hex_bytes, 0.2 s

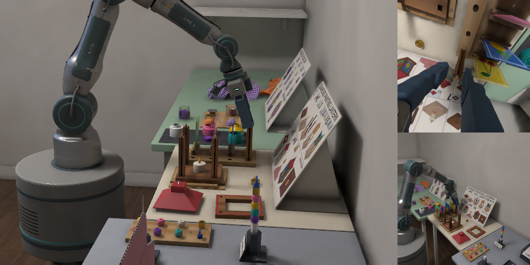R 164 501 1684, 32 95 -3, 11 0 99, 33. Base. Camera 637, 0 30 95, 100 -1 0

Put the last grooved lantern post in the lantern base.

8087E98B4800800800A23800800800
